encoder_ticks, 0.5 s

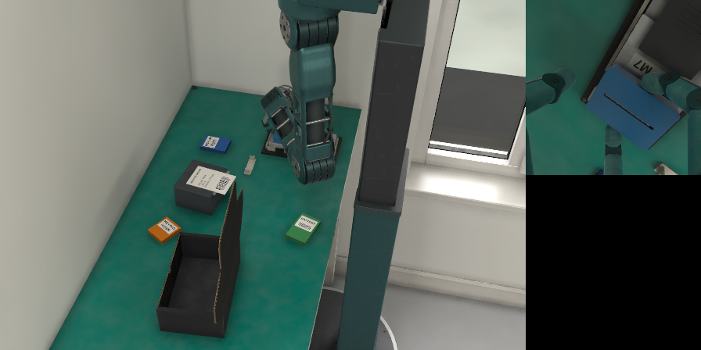R joints 58 -17 113 -40 -47 -133, 184 -314 60, 0 -35 -94, 1 94 -35, 70, tips 0 -49 153, 34 20 154, -35 20 154. Torso joints 812. Base. Camera -121 1250 1340, 17 -71 -68, -97 -23 0
2705,1853,3334,1594,1509,535,70,0,-49,153,34,20,154,-35,20,154,812,0,0,2048

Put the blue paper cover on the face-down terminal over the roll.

2722,1849,3384,1634,1483,479,86,0,-53,153,43,25,153,-43,25,153,812,0,0,2048
